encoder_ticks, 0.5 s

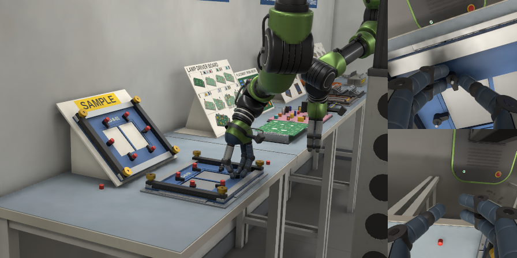R joints -65 -44 113 -22 -102 -33, 122 -228 81, 0 0 -100, -17 98 0, 18, tips 0 -18 145, 12 17 146, -12 17 146. L joints -60 2 69 -31 -98 -49, 291 -31 22, 0 0 -100, 38 93 0, 13, tips 0 17 145, 12 -13 147, -12 -14 146. Torso joints 825. Base. Camera -228 1308 468, 43 -88 -22, -89 -45 3
1308,1546,3329,1797,886,1672,18,0,-18,145,12,17,146,-12,17,146,1367,2075,2837,1698,935,1487,13,0,17,145,12,-13,147,-12,-14,146,825,0,0,2048

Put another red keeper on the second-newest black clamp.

1394,1554,3322,1751,918,1597,17,0,-18,146,12,16,147,-12,16,146,1376,2047,2926,1692,891,1466,15,0,17,145,12,-16,147,-12,-15,146,825,0,0,2048
